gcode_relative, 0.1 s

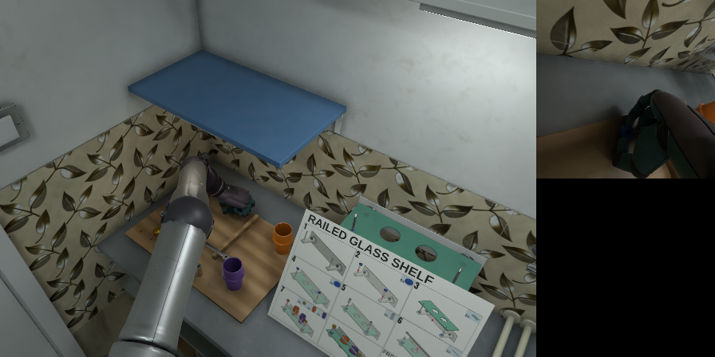R 684 315 865, 0 0 -100, 69 -72 0, 10, tips 17 29 107, 18 64 108, 6 43 74, -10 40 66, -22 39 60. Base. Camera 24 -288 1834, 59 44 -68, 60 -80 0

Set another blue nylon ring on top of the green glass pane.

G91 G1 X0.0 Y0.0 Z0.0 A0.0 B0.0 C0.0 S7.0
M100 (thumb) -0.2 2.3 -1.7
M100 (index) 1.0 -2.3 -0.9
M100 (middle) 0.0 0.0 -2.0
M100 (ring) 0.0 0.0 -2.0
M100 (little) 0.0 0.0 -2.0
